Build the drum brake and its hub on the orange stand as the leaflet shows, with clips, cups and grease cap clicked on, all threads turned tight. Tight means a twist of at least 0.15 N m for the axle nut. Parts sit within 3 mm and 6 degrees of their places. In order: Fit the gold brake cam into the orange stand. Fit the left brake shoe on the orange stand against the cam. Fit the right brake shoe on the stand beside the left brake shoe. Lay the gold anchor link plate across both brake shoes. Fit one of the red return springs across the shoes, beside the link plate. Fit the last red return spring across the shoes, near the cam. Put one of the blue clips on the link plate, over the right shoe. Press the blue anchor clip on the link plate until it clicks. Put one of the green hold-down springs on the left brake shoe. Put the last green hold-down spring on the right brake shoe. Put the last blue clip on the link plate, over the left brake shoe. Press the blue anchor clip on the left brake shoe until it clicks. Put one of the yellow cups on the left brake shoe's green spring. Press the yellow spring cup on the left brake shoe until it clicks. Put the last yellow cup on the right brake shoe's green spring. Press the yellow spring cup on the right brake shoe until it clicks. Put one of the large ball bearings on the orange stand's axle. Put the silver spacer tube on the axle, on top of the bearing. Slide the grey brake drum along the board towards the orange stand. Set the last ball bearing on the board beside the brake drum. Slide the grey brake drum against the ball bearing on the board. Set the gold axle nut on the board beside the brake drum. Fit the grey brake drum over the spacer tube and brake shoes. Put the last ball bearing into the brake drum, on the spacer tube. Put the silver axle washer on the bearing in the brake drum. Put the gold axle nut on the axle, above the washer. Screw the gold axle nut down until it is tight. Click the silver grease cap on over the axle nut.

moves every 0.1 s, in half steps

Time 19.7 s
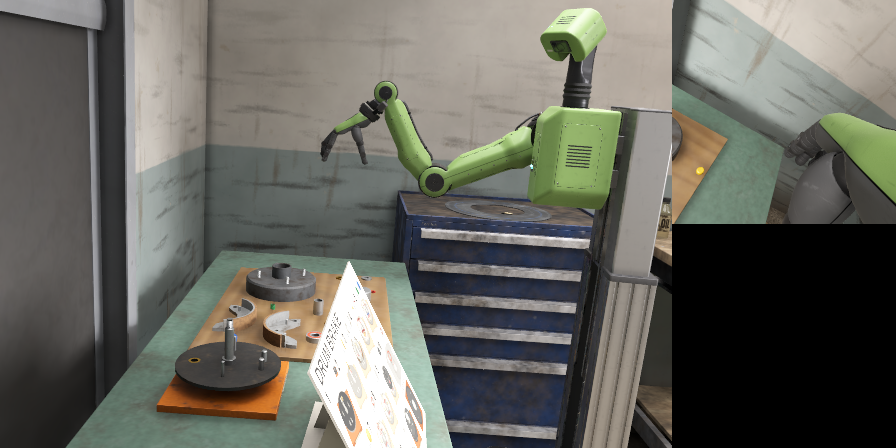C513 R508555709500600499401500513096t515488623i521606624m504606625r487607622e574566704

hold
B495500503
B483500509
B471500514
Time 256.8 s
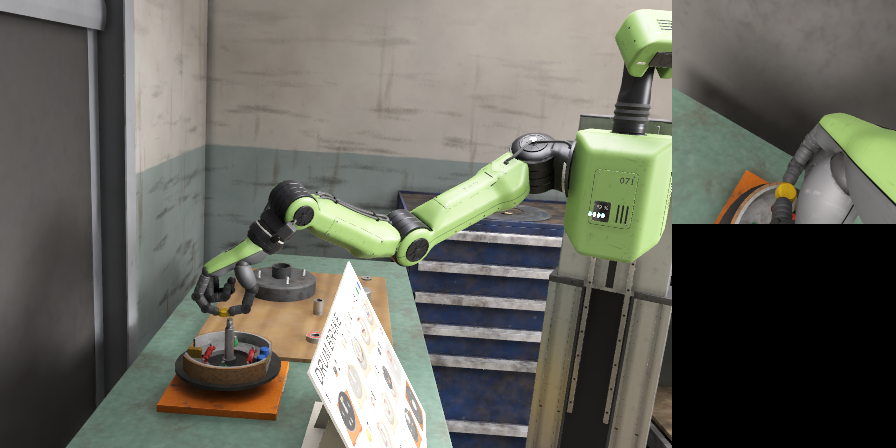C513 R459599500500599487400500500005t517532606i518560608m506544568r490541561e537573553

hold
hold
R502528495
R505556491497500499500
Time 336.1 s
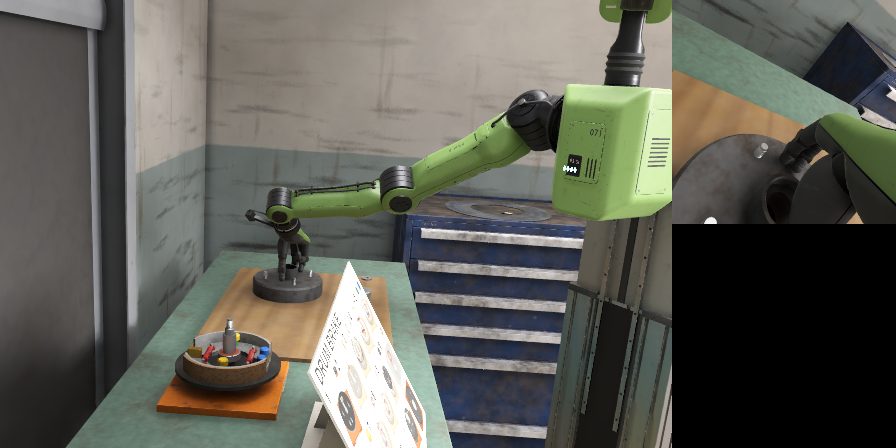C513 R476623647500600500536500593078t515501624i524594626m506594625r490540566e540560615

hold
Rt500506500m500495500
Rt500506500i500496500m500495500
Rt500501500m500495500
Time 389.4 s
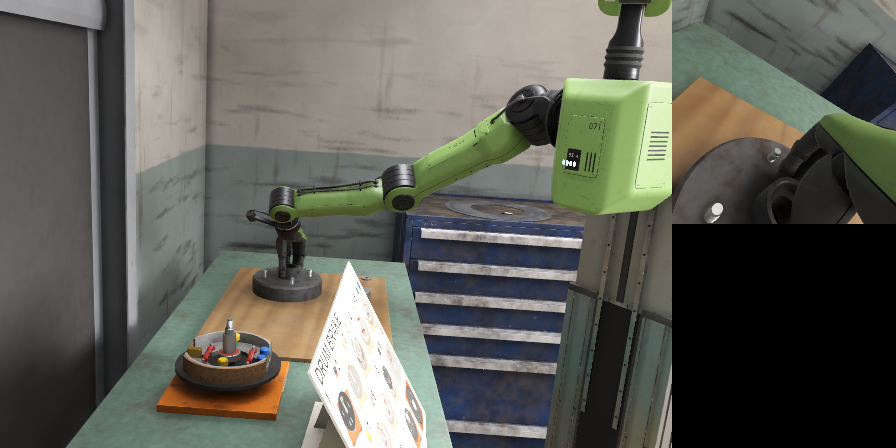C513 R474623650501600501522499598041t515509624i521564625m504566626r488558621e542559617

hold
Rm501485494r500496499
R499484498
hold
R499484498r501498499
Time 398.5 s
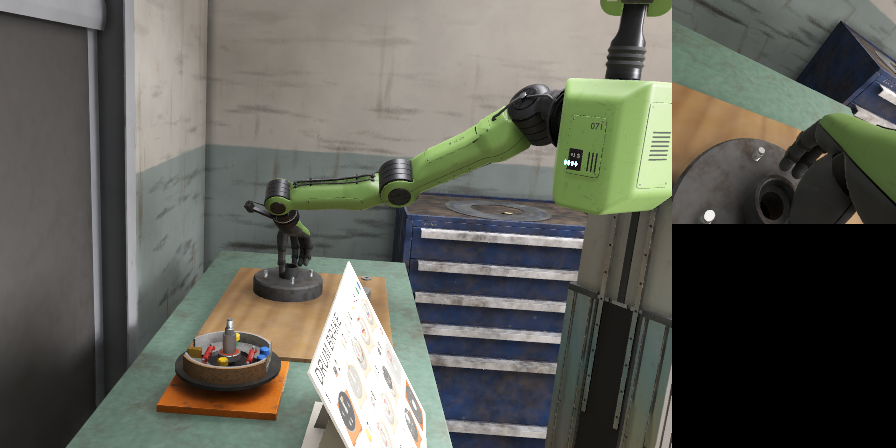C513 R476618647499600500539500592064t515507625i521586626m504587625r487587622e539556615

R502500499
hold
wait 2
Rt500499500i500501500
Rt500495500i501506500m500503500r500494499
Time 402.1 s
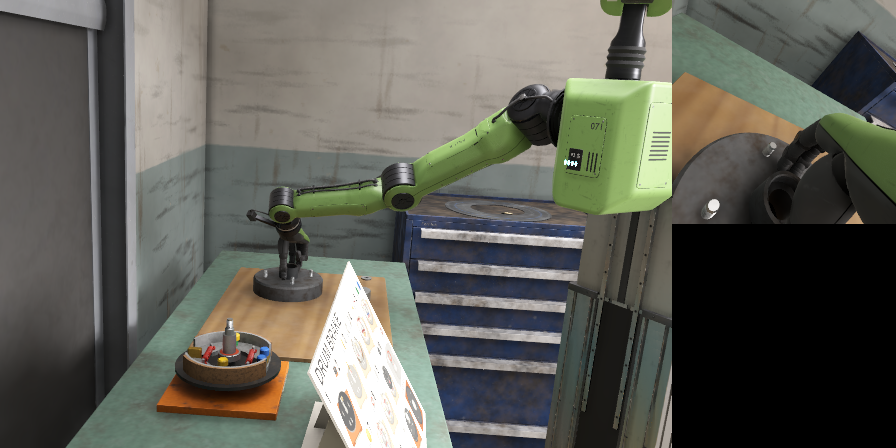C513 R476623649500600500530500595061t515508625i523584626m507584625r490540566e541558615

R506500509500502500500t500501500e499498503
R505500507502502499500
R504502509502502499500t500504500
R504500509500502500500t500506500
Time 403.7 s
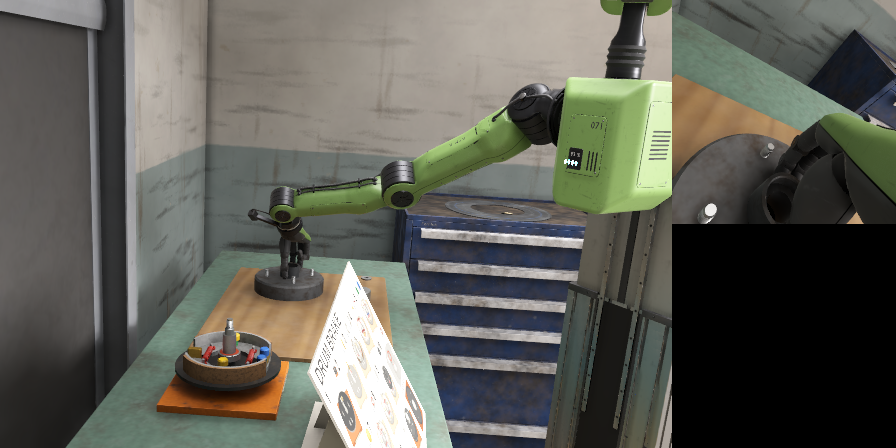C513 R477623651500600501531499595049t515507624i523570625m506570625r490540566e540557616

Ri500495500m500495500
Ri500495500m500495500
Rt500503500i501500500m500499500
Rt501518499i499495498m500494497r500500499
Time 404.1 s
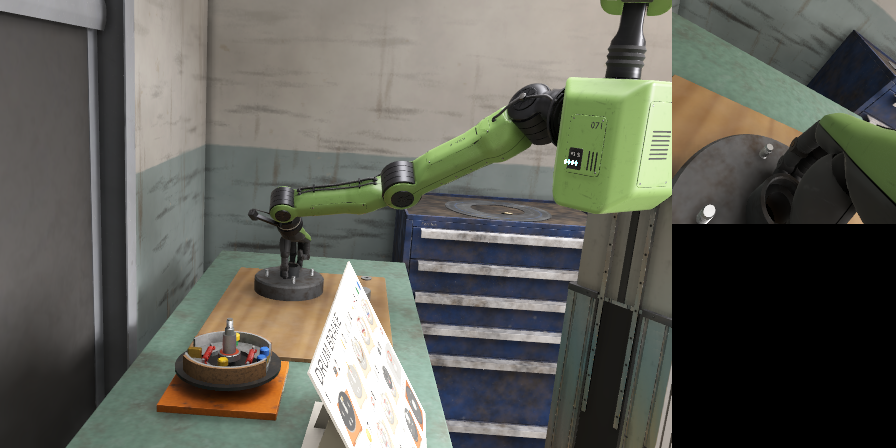C513 R477623651501600501532499595045t515506624i524567626m506566626r490540566e541557616

Rt502533495i498488496m500488494r500500497
Rt503542491i497482494m499482492
R501500502r500500497
Rt503542489i498479493m499480491r500500497
Rr500500497
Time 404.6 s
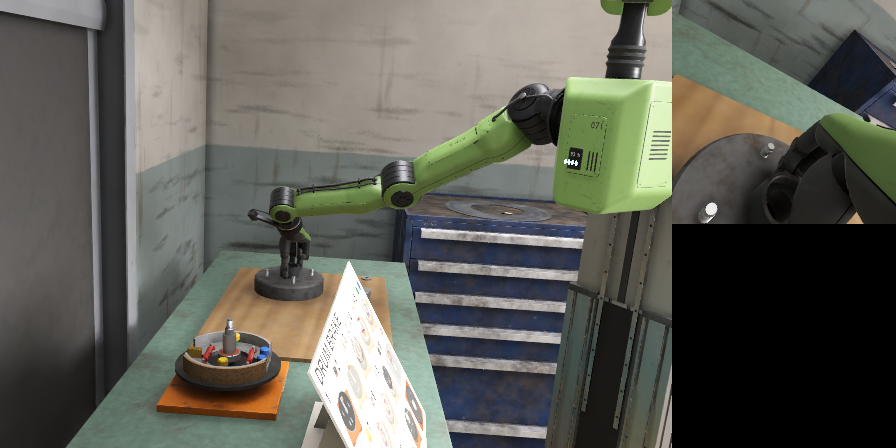C513 R477623651500600501531499595041t515509624i524566625m505566625r490541562e540557616

Rr500500497
hold
Rm500481492r500501497
R500498500500500500500
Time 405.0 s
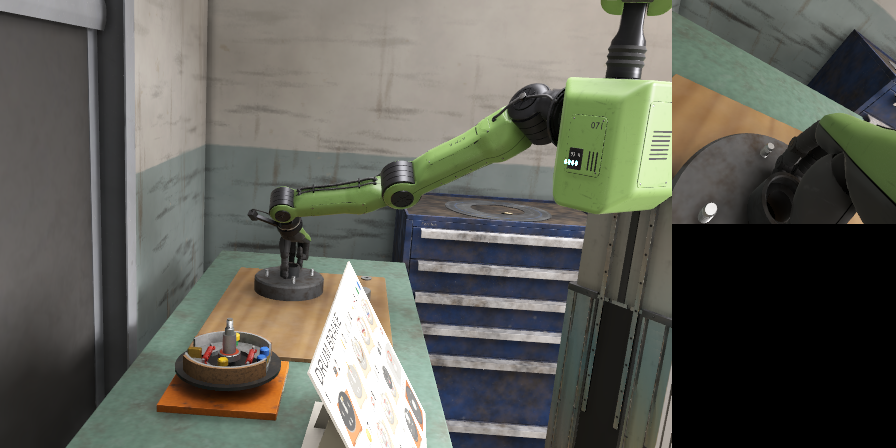C513 R477623651500600501532499595041t515509624i525565625m506566625r490541558e540557616

hold
Rr500501499
R501500502500500500500
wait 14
Rt504542490i495480493r499501499
hold
hold
hold
hold
R503502503
R504502505
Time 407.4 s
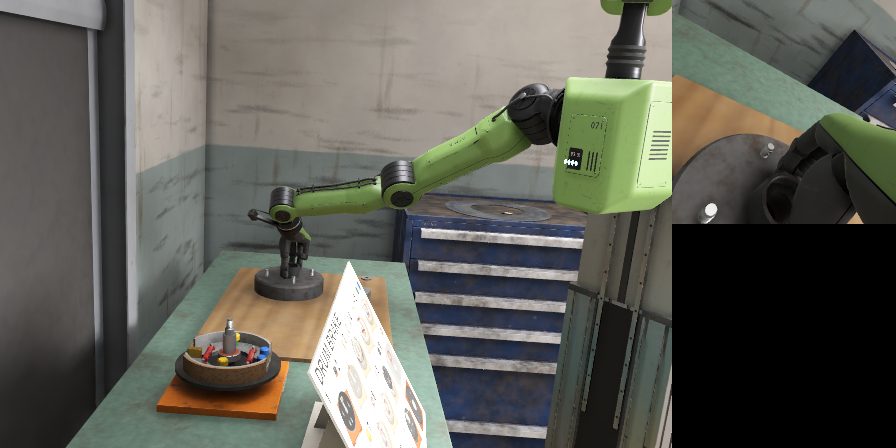C513 R477623651500600501531499595041t515509624i523565625m506565625r489543556e540557616

R504502505500502500500
R504502505
hold
R504502505
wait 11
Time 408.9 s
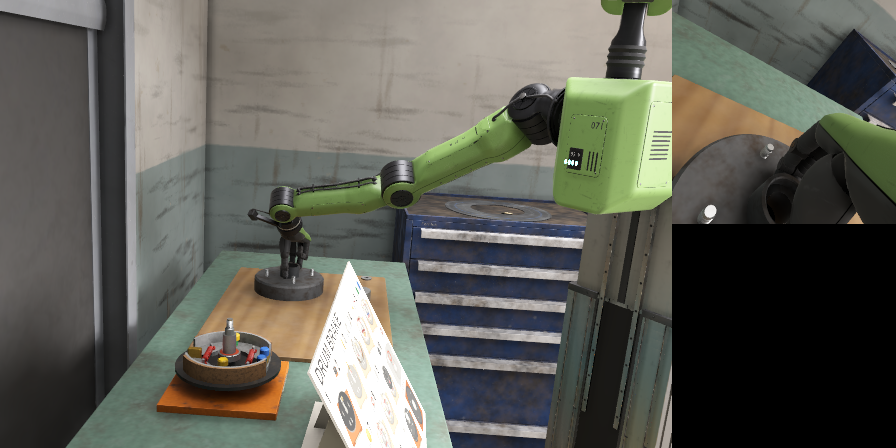C513 R477623651500600501532499595041t515508625i523565625m506565625r489543556e540557616

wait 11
R503502501
R499502498500498500500
R499502496
R498502494
R498502494500498500500
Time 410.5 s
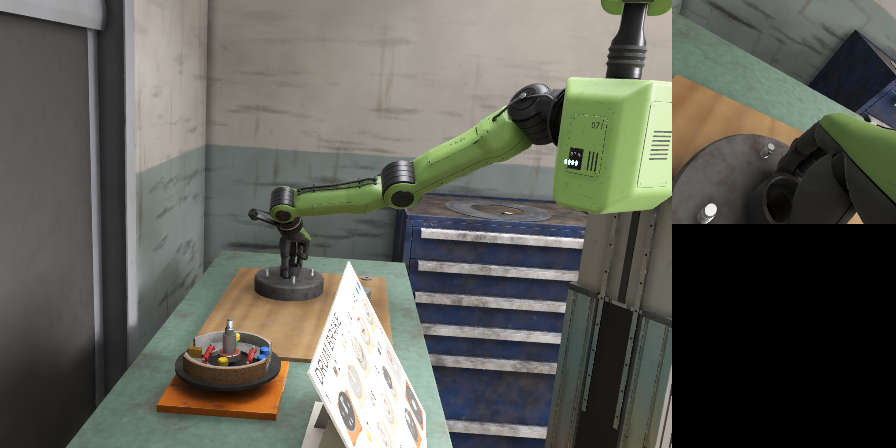C513 R477623651500600500531500595041t515509625i523565625m506565625r489543556e540557616

R497502493
hold
R497502493
hold
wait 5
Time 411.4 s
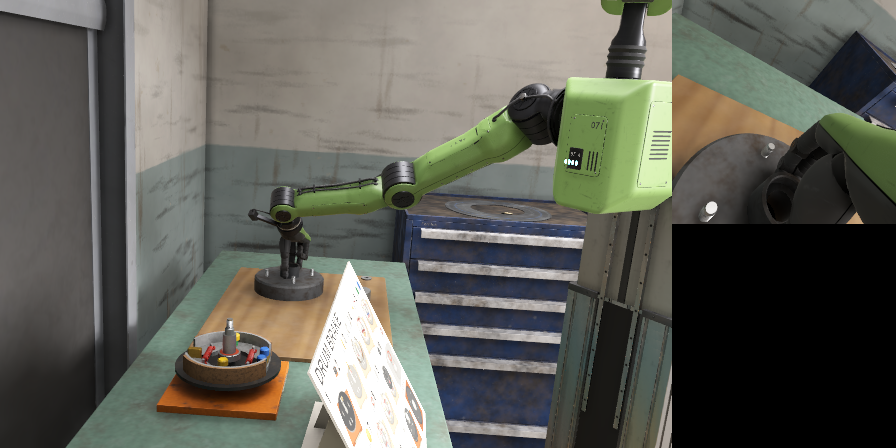C513 R477623651500600501530499595041t515510625i523566626m506566626r489543556e541557616

hold
R498502494
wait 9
R499502496
R500500500500502500500
R500498500t503542489
R500496500
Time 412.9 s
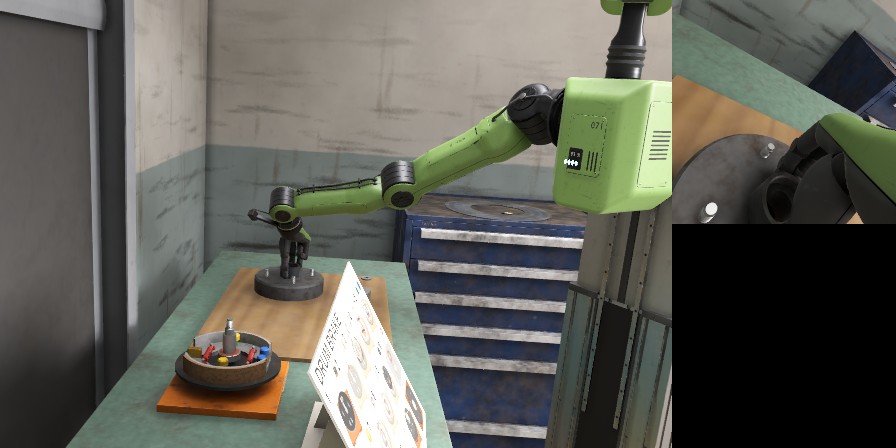C513 R477623651501600501531499595041t515510625i523566626m506566626r489543556e541557616

R500494500
R500492500500502500500
R500490500
hold
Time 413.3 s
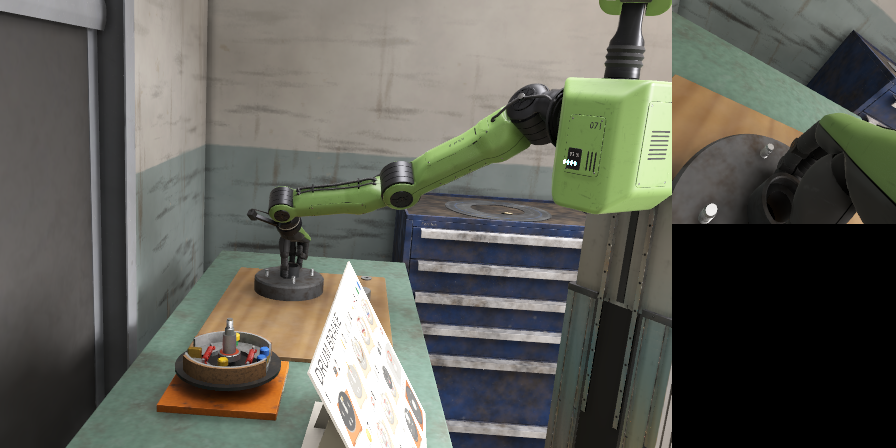C513 R477623651501600501532499595041t515510625i523566626m506566626r489543556e540557616

R500488500
hold
R500488500
R499486498
hold
R500484500500502500500
hold
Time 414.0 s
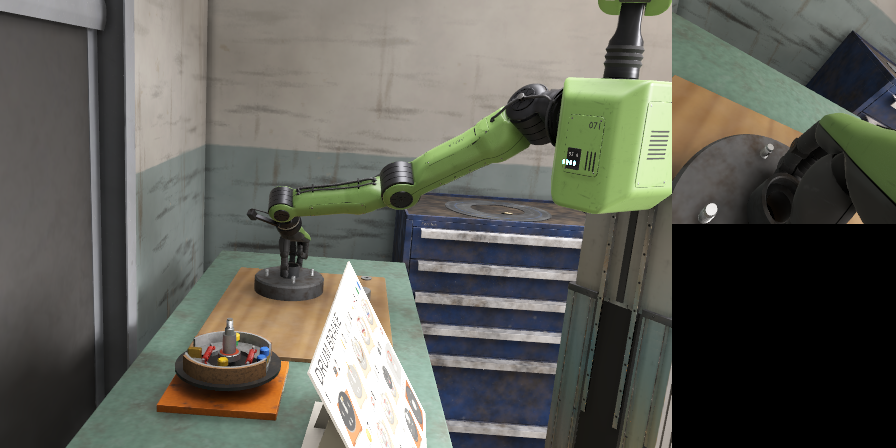C513 R477623651501600501532499595042t515510625i523566626m506566626r489543556e541557616

R499484498
hold
hold
R499484496
hold
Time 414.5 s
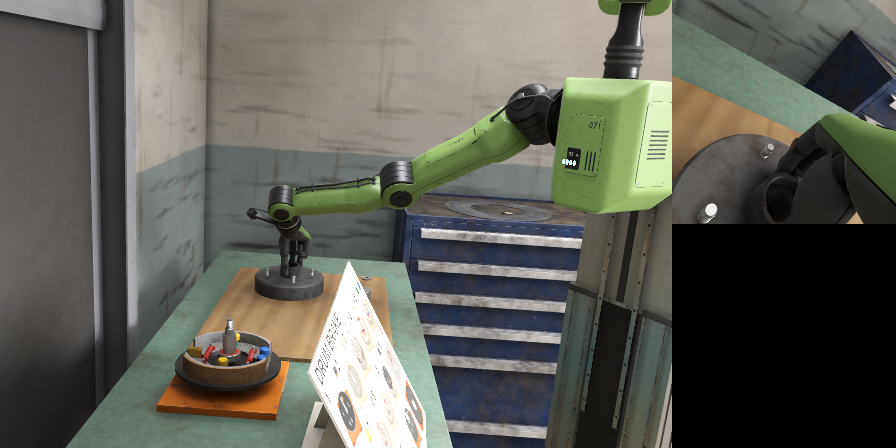C513 R477622651501600501533499595042t515510625i523566626m506566626r489543556e540557616

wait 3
R502486499
R504484499
hold
hold
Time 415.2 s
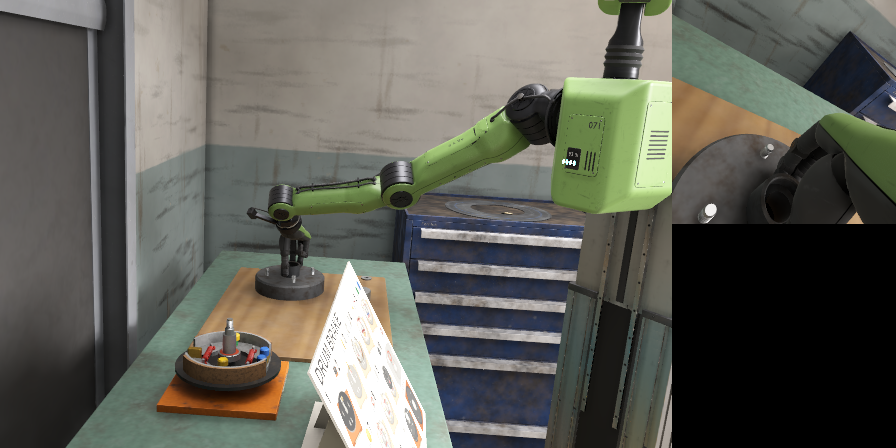C513 R477622651502600501533498594042t515510625i523566626m506566626r489543556e541557616

R501486497500502500500
R501484497
hold
hold
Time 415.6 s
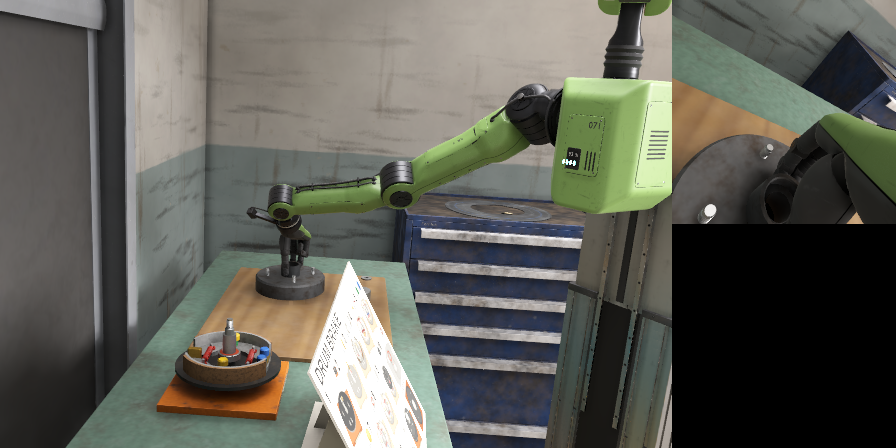C513 R477621651502600501534498594042t515510625i523566626m506566626r489543556e541557616

R499476496
hold
R501482497
R501486497
hold
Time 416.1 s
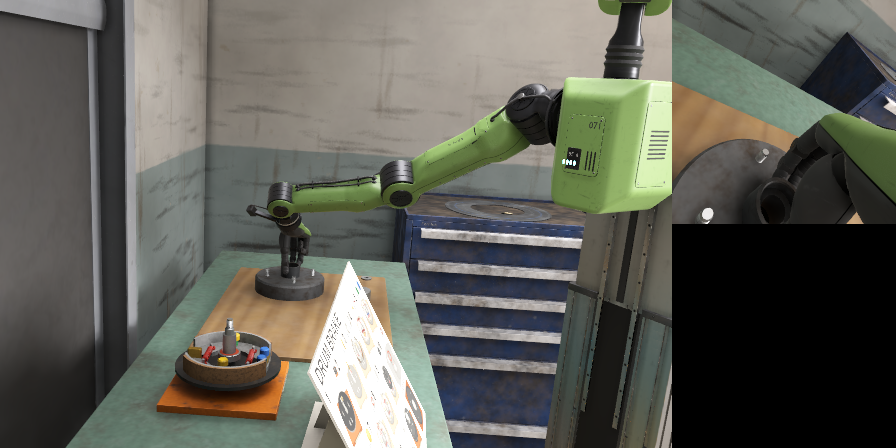C513 R477620651502600502534498594042t515510625i523566626m506566626r489543556e540556617

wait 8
R501484497
hold
R501484497
hold
hold
R501484497
hold
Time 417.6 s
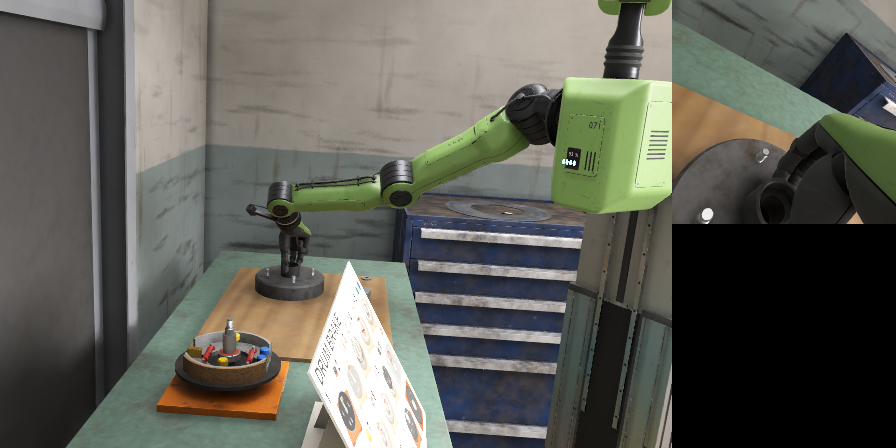C513 R477619651503600502534498594042t515510625i523566626m506566626r489543556e541556617

hold
R501484497
hold
hold
hold
hold
R501484497
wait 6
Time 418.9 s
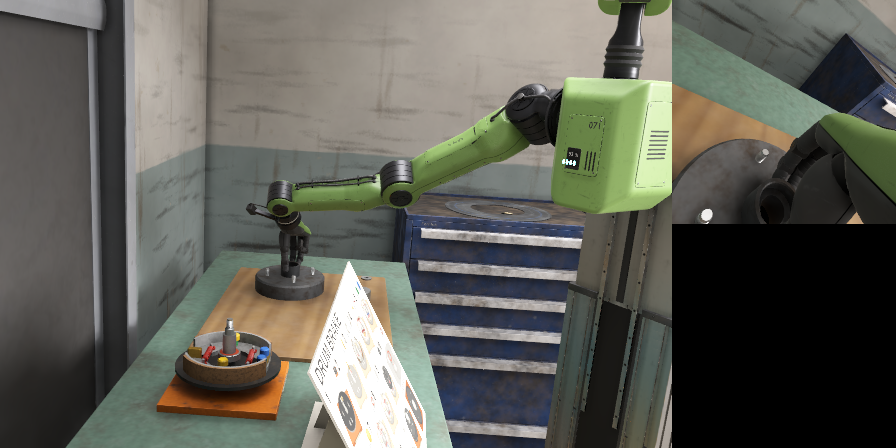C513 R477619651503600502534497594042t515510625i523566626m506566626r489543556e541556617

R501484497499502503500
Re497498499
Re498506501
Re499516503
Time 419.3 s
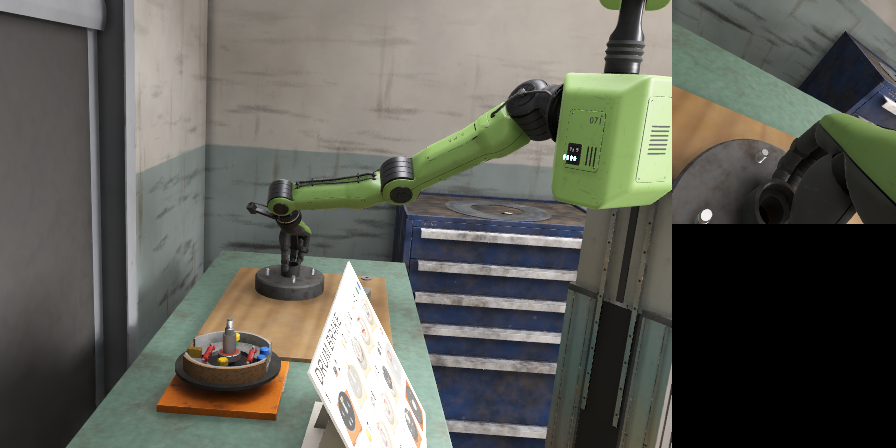C513 R477619651502600502534498594042t515510625i523566626m506566626r489543556e540554616

Re497512503
R499484498e495510504
Re497512503
hold
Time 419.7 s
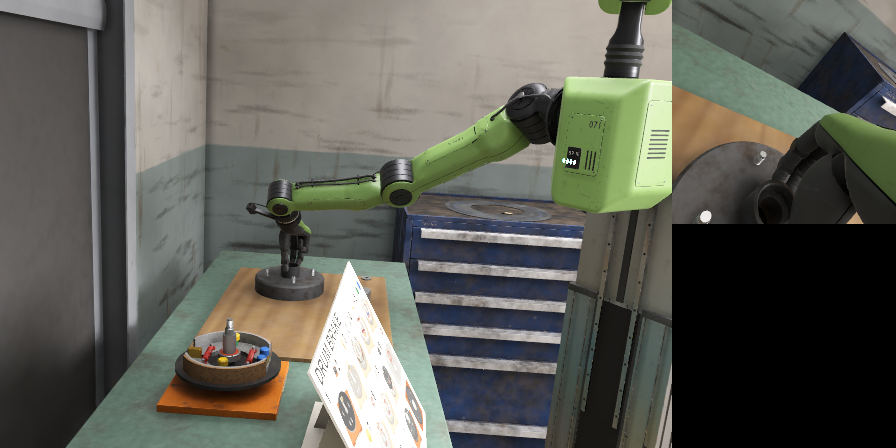C513 R477618651502600502535497594042t515510625i523566626m506566626r489543556e540556617

hold
hold
R503484497
Re498502501
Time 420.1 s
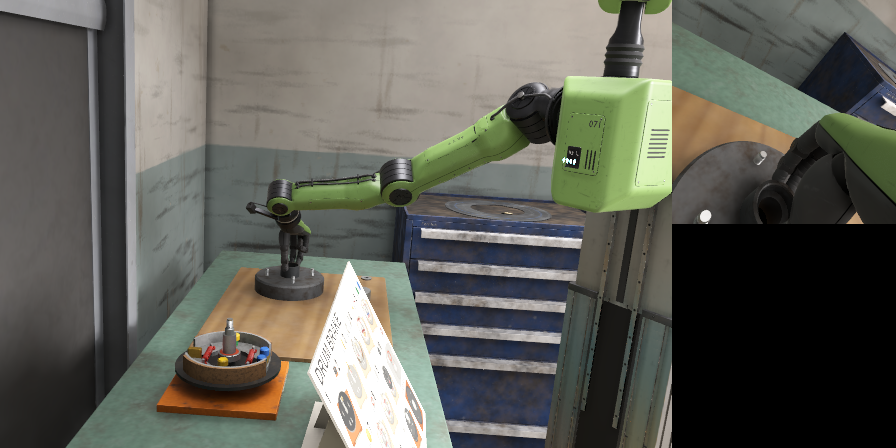C513 R477618651502600502535498594042t515510625i523566626m506566626r489543556e540555617

Re499510503
Re500520504
R499486498500500500500e498518505
Re498516505
Re498518505
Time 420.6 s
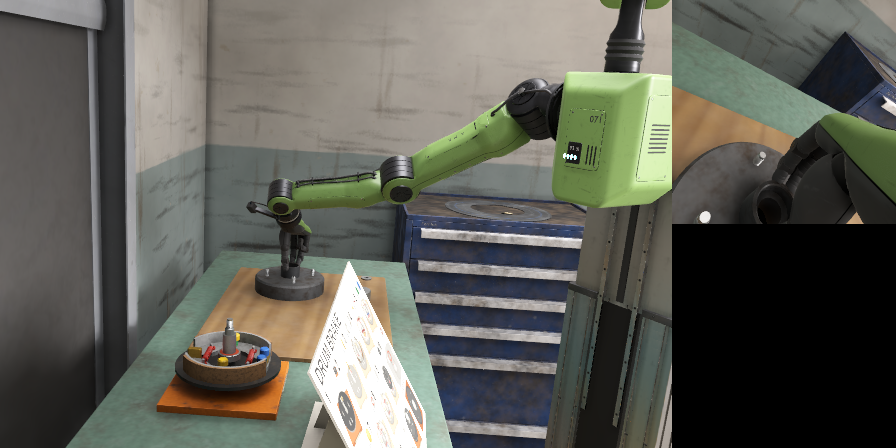C513 R477618651502600501534498594042t515510625i523566626m506566626r489543556e540554616

Re498518505
Re498518505
Re498518505
Re498518505
Re498518505
Re498518505
Re498518505
R499490498e497518503
R497504499t502532494i499484495m500484493e499516503
R497504499499498503500t501511499i500495499m500494498e496510500
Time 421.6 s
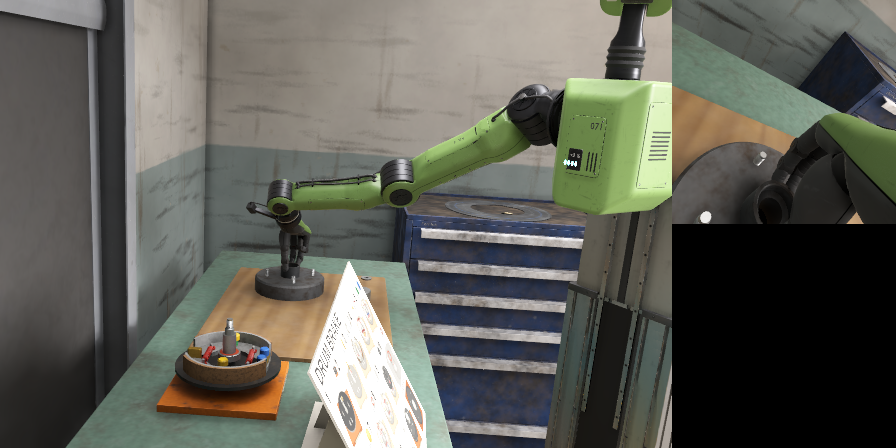C513 R477618651502600502535498594042t515510625i523566626m506566626r489543556e540556617

R499506498t500499500i500501500m500501500
Rt500498500i499502500m500502500
Rt500497500i499504500m500503500
Rt501497500i499504500m500504500
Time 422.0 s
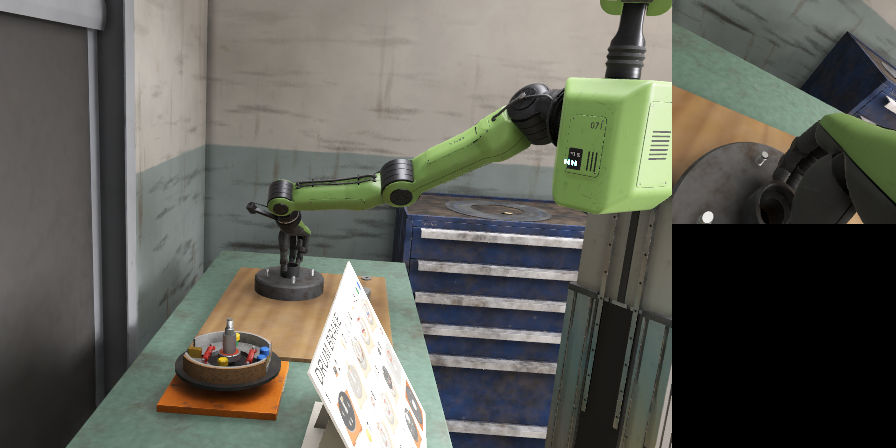C513 R476619651501600501534498594049t515506625i523570626m506570627r489543556e540556617

Rt500494499i500514499m500516498r500498504
Rt500494499i500517499m500518498r501497506
Rt500499500m500513499r501498507
Rt500504500i501506500r500499506
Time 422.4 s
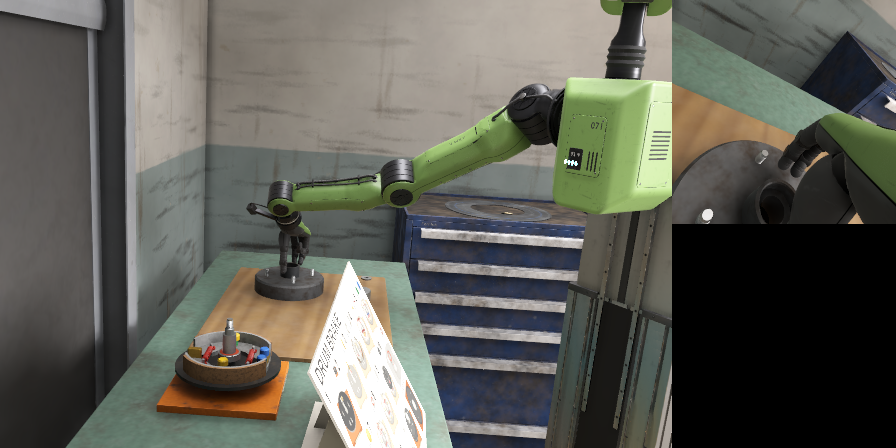C513 R477619651501600501534498594071t515502624i523587625m506588625r490540562e540556617

Rr500500504
Rt500503500
Rm500499500r500500501
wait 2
R500498500
R500496500500500500500
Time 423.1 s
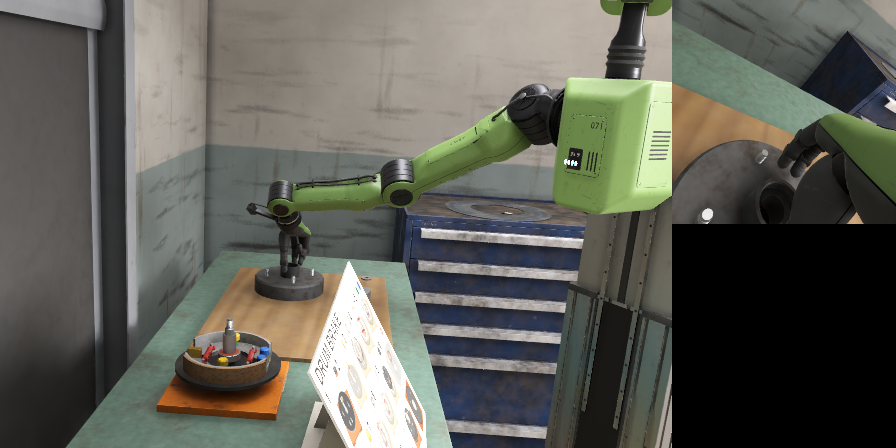C513 R477619651501600501534498594067t515506624i524588625m506587625r490540566e540556616

R500490500
R500484500500502500500
R500478500502504499500
R500476500502504499500
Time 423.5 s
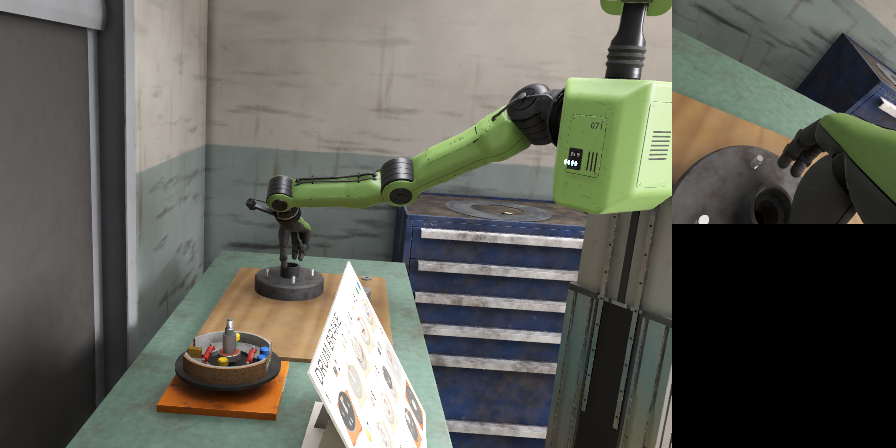C513 R477615651502600502536497593067t515506624i524588625m506587625r490540566e540555617

R502484499499504498500
hold
R500498500500500500500
hold
hold
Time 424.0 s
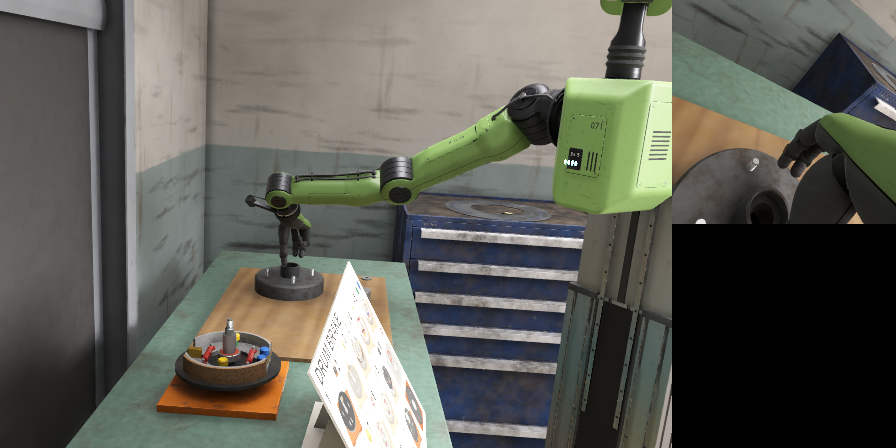C513 R477614651502600502537497593067t515506624i524588625m506587625r490540566e540555617

R487474488497488497500t500497500i500503500m501503500
R473452474494476496500
R462450463491462495500
R458458459491450493500m500501500
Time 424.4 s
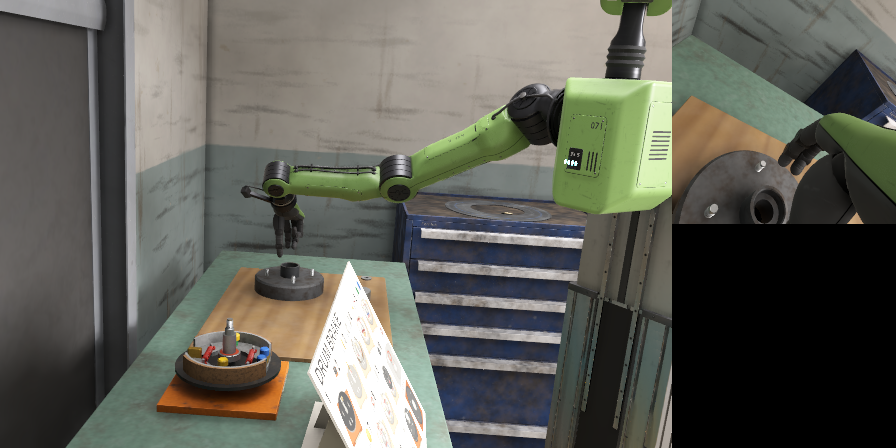C513 R472606646505600498520501598072t515503624i524590625m507590625r490540566e539553617

R457462457493446494500
R459464456495444493500
R462464457498444494500
R463462456500444496500
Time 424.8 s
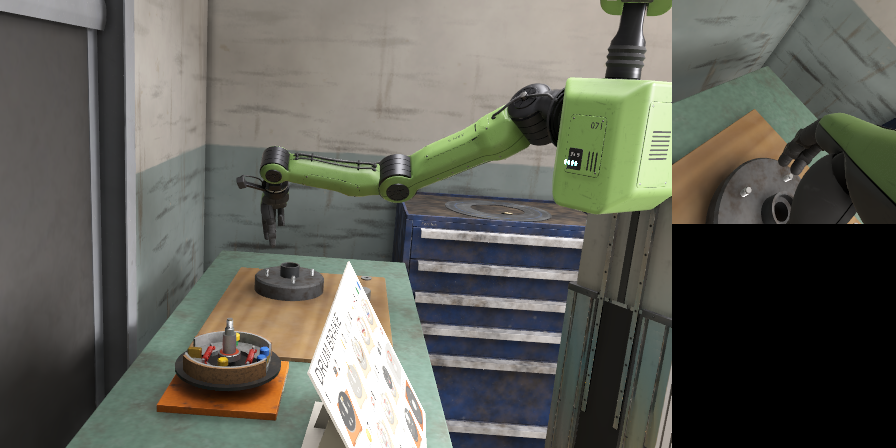C513 R463598637511599498478504598072t515503624i524590625m507590625r490540566e538553616

R466462458502444495500
R468460457505444496500
R470460458507446495500
R471460460509446496500
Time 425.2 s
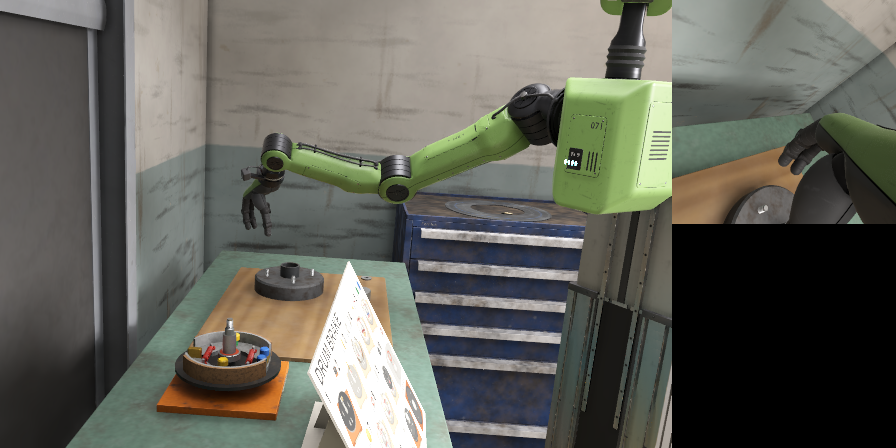C513 R456590628514599507440502580072t515503624i524590625m507590625r490540566e538553615

R474458461512446497500
R476458462514448497500
R481464469512458497500
R487472477511470500500
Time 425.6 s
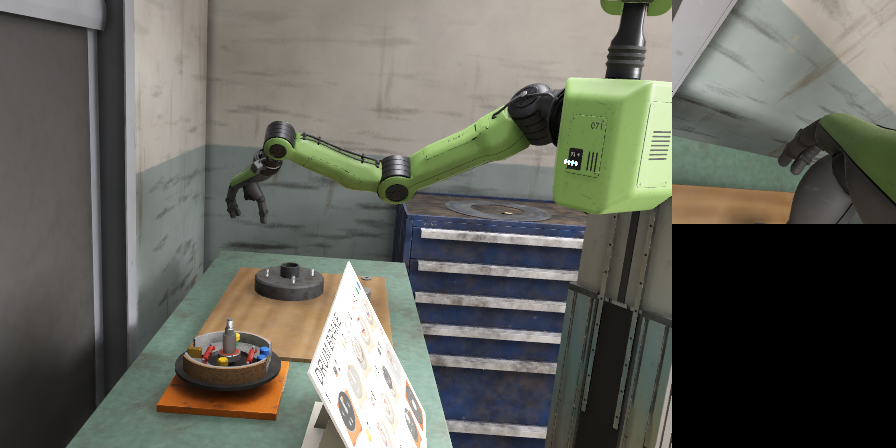C513 R451581621511597521415498553072t515503624i524590625m507590625r490540566e537554614

R493486488506484500500
R496496495502494499500
hold
hold
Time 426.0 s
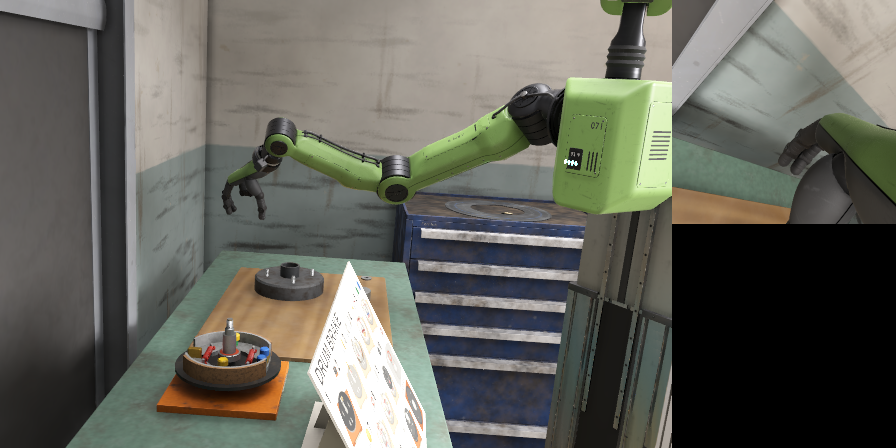C513 R450579620509596525411497546072t515503624i524590625m507590625r490540566e537554613

hold
B500500493
B500500480
R501500504 B500500465
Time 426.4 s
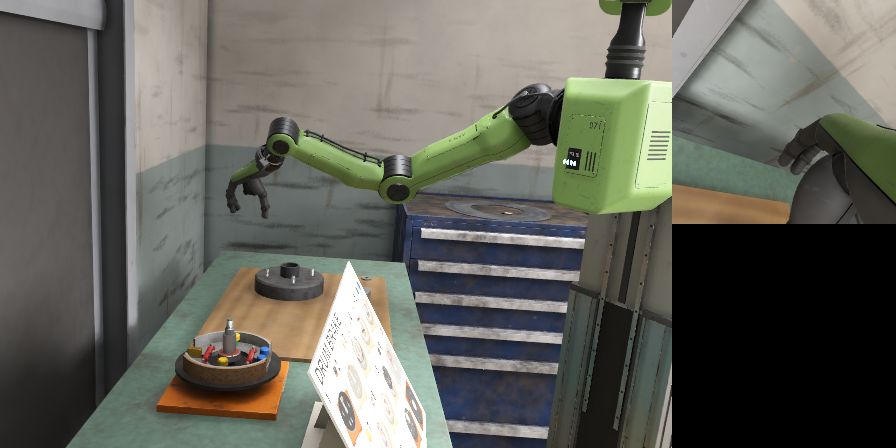C513 R453579627510596525413497549072t515503624i524590625m507590625r490540566e538554616

B500500452
B500500442
R501498502 B500500434
B500500429
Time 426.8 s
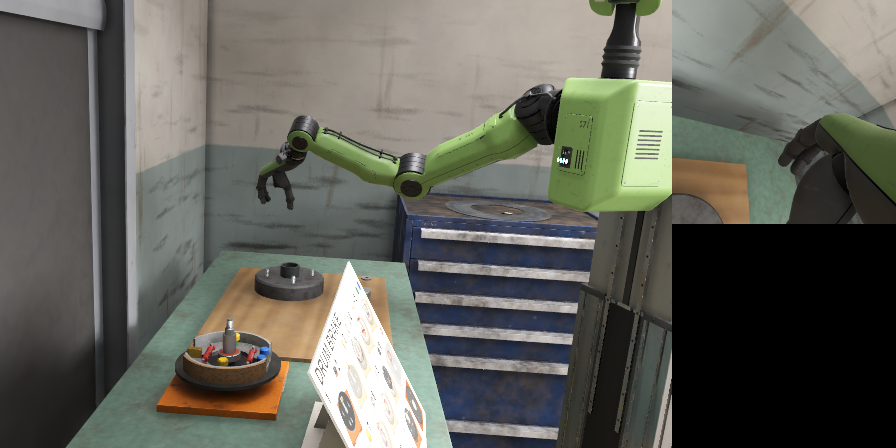C513 R468579661515596522424496565072t515503624i524590625m507590625r490540566e549554633

B500500427
R503500501 B500500428
B500500431
B500500438
